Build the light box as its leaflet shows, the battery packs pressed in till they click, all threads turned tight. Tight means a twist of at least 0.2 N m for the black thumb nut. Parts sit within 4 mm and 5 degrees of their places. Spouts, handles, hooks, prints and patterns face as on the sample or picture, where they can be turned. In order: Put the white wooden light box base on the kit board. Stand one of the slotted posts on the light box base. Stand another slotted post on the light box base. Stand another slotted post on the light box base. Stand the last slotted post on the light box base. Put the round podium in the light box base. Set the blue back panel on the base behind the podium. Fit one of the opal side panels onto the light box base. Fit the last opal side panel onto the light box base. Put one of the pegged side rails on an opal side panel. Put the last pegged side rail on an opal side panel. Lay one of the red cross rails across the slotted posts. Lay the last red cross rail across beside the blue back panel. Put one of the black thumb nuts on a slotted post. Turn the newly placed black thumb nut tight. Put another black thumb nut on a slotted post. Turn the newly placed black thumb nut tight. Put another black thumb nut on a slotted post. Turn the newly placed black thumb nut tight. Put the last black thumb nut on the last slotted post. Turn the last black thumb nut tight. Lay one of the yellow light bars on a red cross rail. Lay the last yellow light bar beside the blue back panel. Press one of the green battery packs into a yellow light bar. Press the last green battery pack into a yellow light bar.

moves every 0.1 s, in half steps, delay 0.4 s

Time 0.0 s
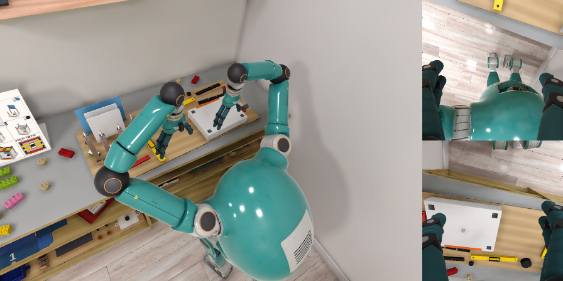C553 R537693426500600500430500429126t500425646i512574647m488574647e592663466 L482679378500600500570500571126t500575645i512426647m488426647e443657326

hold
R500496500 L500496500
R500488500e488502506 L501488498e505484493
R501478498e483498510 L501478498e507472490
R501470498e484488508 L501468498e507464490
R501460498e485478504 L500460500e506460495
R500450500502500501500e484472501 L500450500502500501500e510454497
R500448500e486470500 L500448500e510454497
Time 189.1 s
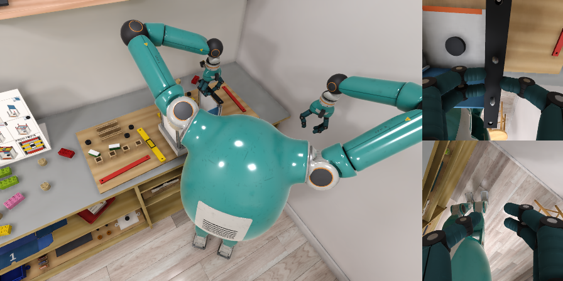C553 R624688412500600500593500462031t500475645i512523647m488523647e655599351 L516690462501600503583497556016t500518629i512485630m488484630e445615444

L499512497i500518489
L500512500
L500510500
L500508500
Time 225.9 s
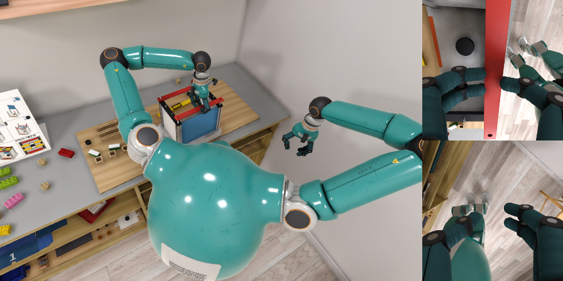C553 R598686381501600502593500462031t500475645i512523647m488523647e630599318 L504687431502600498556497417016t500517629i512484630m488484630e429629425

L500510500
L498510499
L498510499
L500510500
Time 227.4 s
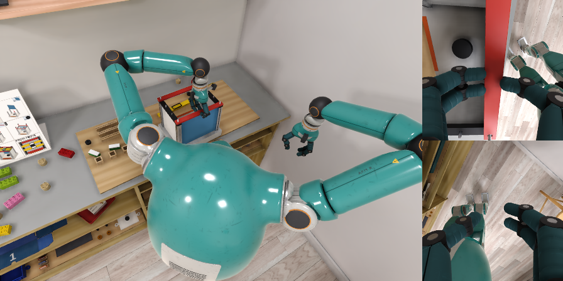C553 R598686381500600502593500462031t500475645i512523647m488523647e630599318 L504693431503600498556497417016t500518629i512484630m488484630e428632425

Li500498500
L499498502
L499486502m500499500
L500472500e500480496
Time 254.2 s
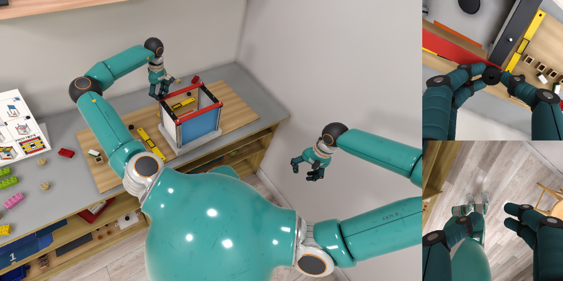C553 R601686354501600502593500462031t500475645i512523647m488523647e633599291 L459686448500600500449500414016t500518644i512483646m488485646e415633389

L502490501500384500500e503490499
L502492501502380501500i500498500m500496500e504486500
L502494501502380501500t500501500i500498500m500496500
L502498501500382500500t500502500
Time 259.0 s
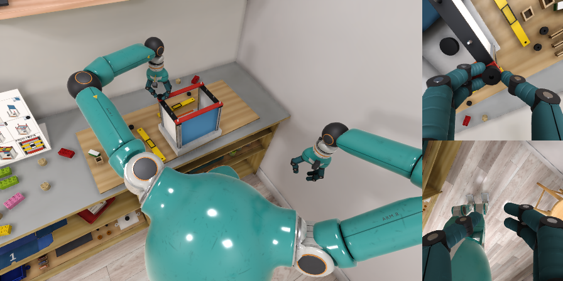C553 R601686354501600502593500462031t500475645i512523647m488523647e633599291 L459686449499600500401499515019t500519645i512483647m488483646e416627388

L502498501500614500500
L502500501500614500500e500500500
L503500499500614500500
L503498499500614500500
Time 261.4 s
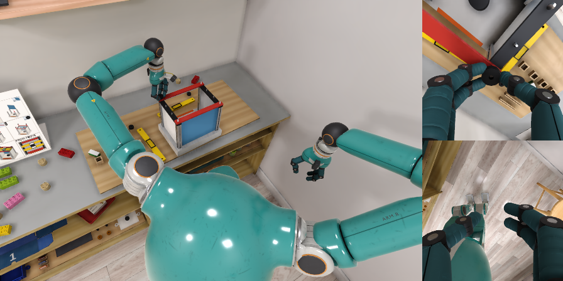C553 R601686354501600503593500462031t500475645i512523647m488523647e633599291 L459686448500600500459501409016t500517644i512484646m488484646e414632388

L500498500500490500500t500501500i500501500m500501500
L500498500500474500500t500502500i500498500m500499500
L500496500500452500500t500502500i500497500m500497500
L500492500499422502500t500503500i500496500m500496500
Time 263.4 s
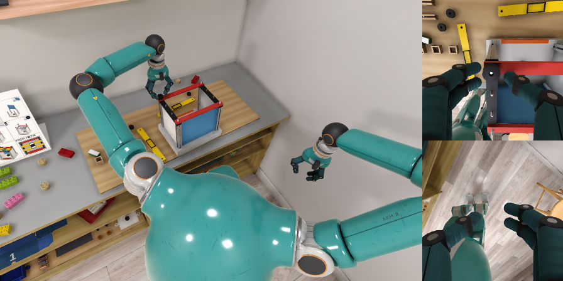C553 R601686354501600502593500462031t500475645i512523647m488523647e633599291 L460683449499600500586501551030t500524645i512477647m488477646e416629389

L497500501500382500500
L498500499502382501500e500490496
L498500499502382501500
L499502497500382500500
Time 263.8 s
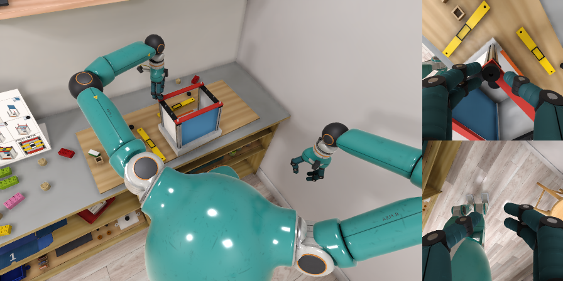C553 R601686354501600502592500462031t500475645i512523647m488523647e633600291 L459683449499600500505500600030t500524645i512477647m488477646e417628388

L499506497500380500500
L499508497500380500500
L499508497500382500500e500492496
L499508497500382500500
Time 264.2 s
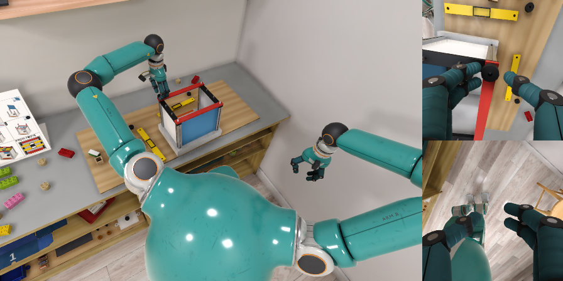C553 R601686354501600503593500462031t500475645i512523647m488523647e633600291 L459683449499600500427499569030t500524645i512477647m488477646e417626388

L501506498502388501500
L501508498500430500500
L500502500500474500500
hold
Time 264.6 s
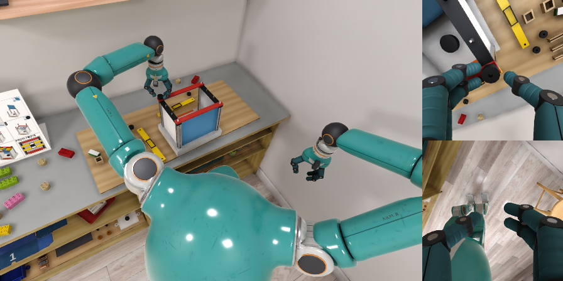C553 R601686354501600502593500462031t500475645i512523647m488523647e633600291 L458685449500600499401500488030t500524645i512477647m488477646e416626387

hold
L500500500500502500500t500497501i500505500m500503501
L502500501500506500500t500496501m500504501
L502502501500510500500i500505500m500504500
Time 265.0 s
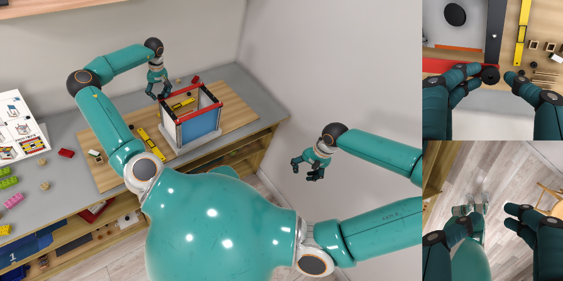C553 R601686354500600502593500462031t500475645i512523647m488523647e633599291 L459686448500600500420500440030t500524645i512477647m488477646e416625387

L500500500500520500500t500495500i500505500m500506500
L497500501500556500500t500495498i500504499m500504499
L499500502500592500500t500489496i500508497m500508497
L499500502500608500500t500488495i500510496m500509496
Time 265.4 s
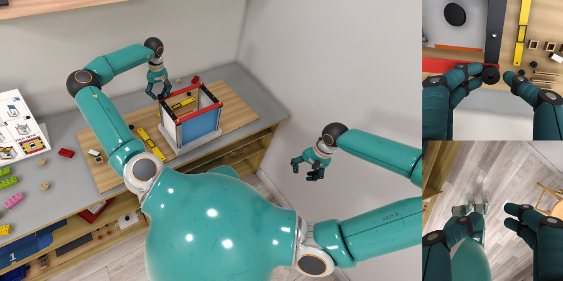C553 R601686354501600502593500462031t500475645i512523647m488523647e633599291 L459686448500600500420500441026t500522646i512479647m488479647e416625387

L499500502500612500500e500500500
L501498503500614500500t500487495i500511496m500510497
L502498501500614500500
L502500501500614500500i500511496
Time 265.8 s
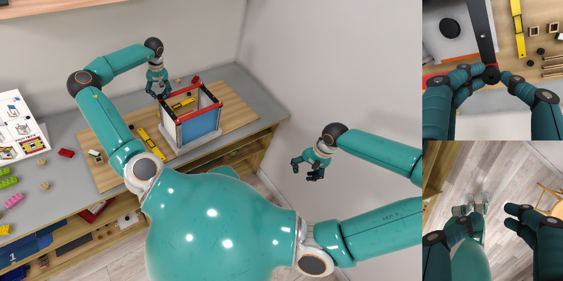C553 R601686354501600502593500462031t500475645i512523647m488523647e633599291 L458686449500600500403500476018t500518645i512482647m488483646e416626387

L502498501500614500500t500486494i500512496m500510496
L502498501500612500500m500511496
L502500501500612500500e500500500
L502498501500614500500i500512496
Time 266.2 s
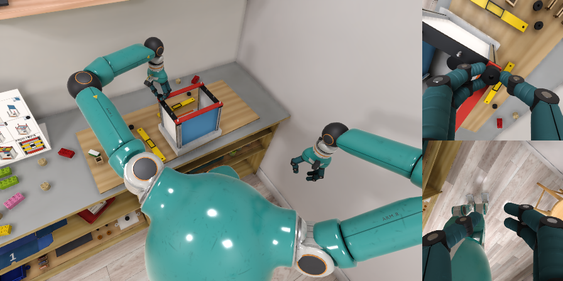C553 R601686354500600503593500462031t500475645i512523647m488523647e633599291 L459686449500600500416500555016t500517645i512483646m488484646e416627388

L503498499500614500500t500485494i500513496
L503498499500614500500m500512496
L501498498500614500500i500513495
L501498498500614500500e500500500
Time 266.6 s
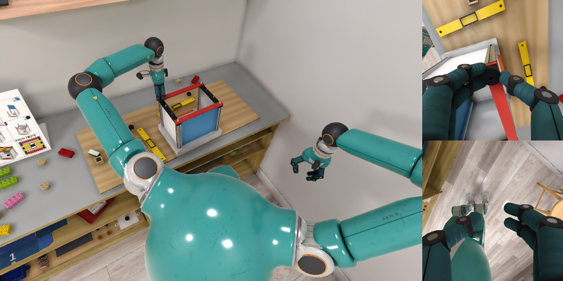C553 R601686354501600502593500462031t500475645i512523647m488523647e633599291 L459686449500600500484500599016t500517645i512483646m488484646e416628388

L501498498500612500500
L503498499500612500500
L501500498500614500500
L501500498500614500500
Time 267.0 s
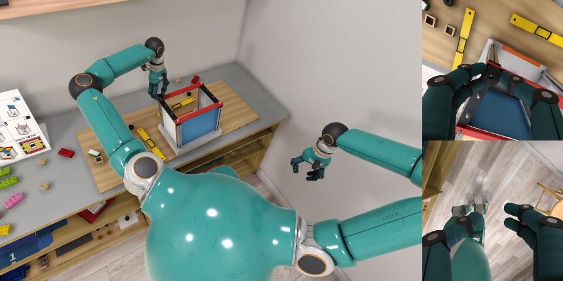C553 R601686354501600503593500462031t500475645i512523647m488523647e633599291 L459686449500600500563500578016t500517645i512484647m488484646e416630388

L499498497500614500500t500486495i500512496m500510496e498500499
L499498497500614500500
L498498499500612500500
L498498499500612500500t500487495i500511496
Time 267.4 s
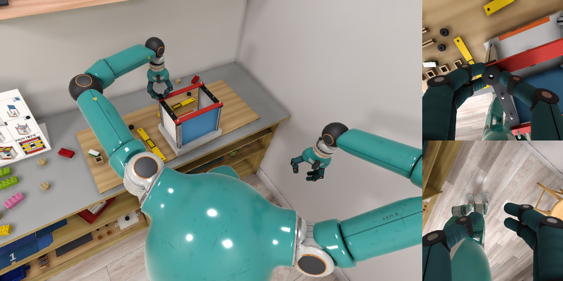C553 R601686354501600503593500462031t500475645i512523647m488523647e633599291 L460686449500600500600500506015t500517645i512484646m488484646e416630389

L498500499500614500500t500489495i500510496m500509497
L498500499500614500500t500490496i500509497m500508497e500500500
L498498499500612500500m500507497
L498498499500612500500
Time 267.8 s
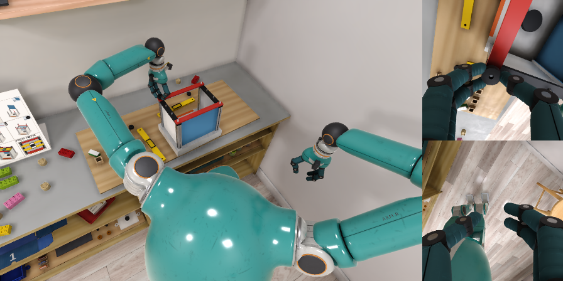C553 R601686354501600502592500462031t500475645i512523647m488523647e633600291 L459686448500600500579500438016t500517645i512484647m488484646e415631388

L497500501500606500500m500508497
L499498502500568500500t500489496
L500498500500526500500t500488495i500510496m500509497
hold
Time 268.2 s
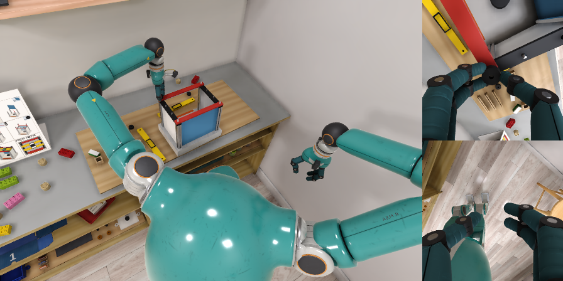C553 R601686354501600503593500462031t500475645i512523647m488523647e633599291 L459686448500600500497500400016t500517645i512484647m488484646e415632388

hold
hold
hold
hold
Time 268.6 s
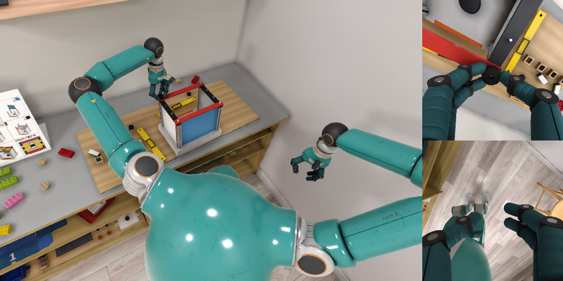C553 R601686354501600502593500462031t500475645i512523647m488523647e633599291 L459686448500600500449500414016t500517645i512483647m488484646e414633388

hold
L500496500
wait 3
L500498500500496500500t500494498i500506498m500505498
L501498498500490500500t500499500i500501500m500501500
L501496498500474500500t500502500i500498500m500498500
L501494498500452500500t500503500i500497500m500497500
L500492500500422500500t500503500i500496500m500496500e503490499
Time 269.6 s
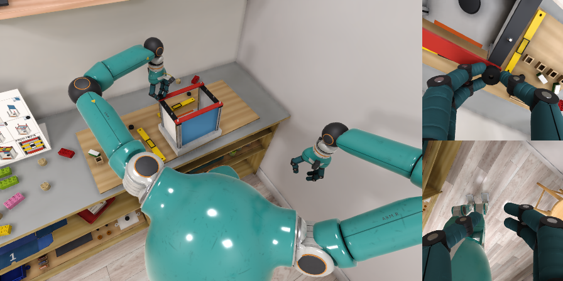C553 R601686354501600502593500462031t500475645i512523647m488523647e633599291 L459686448500600500449500414016t500517645i512483647m488484646e414633388

L502492501500396500500t500505500i500495500m500495500e504488500
L502492501500384500500e504490500
L503492499499382502500m500497500e505494503
L502494501500382500500e504494502
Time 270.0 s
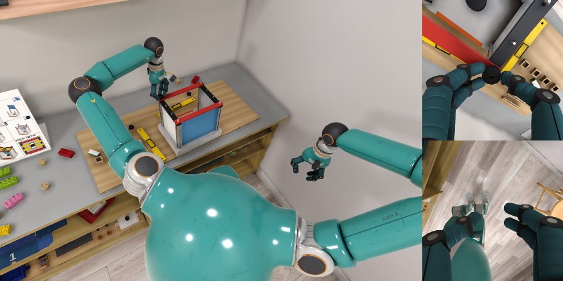C553 R601686354501600503593500462031t500475645i512523647m488523647e633599291 L459685448500600500467500406021t500520645i512481647m488482647e414633388

L502500501500380500500
L502498501500380500500
L502498501500382500500
L499502502500382500500
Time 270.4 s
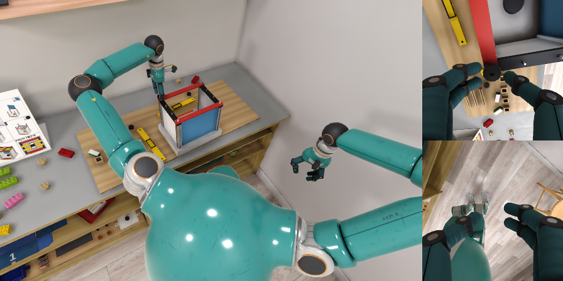C553 R601686354501600503593500462031t500475645i512523647m488523647e633599291 L459683448500600500545500411030t500524646i512477647m488477647e415630388

L499502502500382500500e503490499
L499500502499380502500
L499498502499380502500
L499500502500382500500
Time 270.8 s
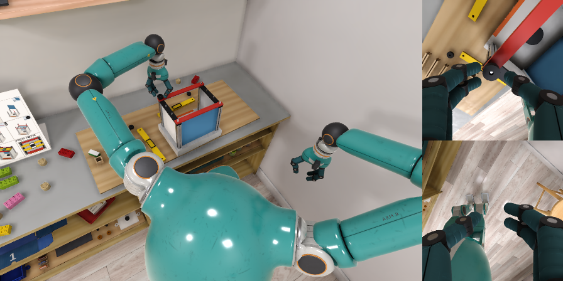C553 R601686354501600502592500462031t500475645i512523647m488523647e633600291 L460683449500600500597500477031t500524646i512477647m488477647e416630389

L499500502502382501500
L497500501502382501500
L498500499500382500500e500490496
L498500499500380500500
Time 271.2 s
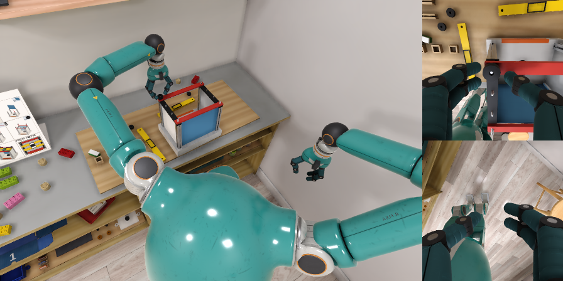C553 R601686354501600502592500462031t500475645i512523647m488523647e633600291 L459683449500600499586501551031t500524646i512477647m488477647e416629389

L498500499499380502500
L498502499499382502500
L498500499500382500500
L498502499500382500500e500490496
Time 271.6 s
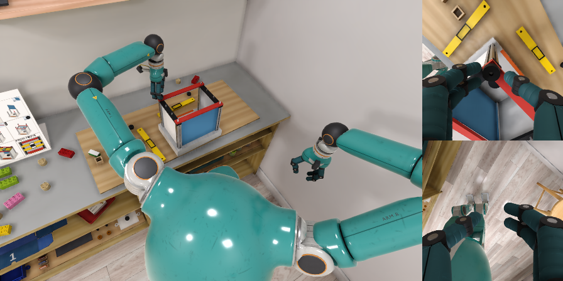C553 R601686354501600502593500462031t500475645i512523647m488523647e633600291 L459683449500600500516500599031t500524646i512477647m488477647e416628388

L499506497500380500500
L501508498500380500500
L499508497500382500500
L499508497499382502500
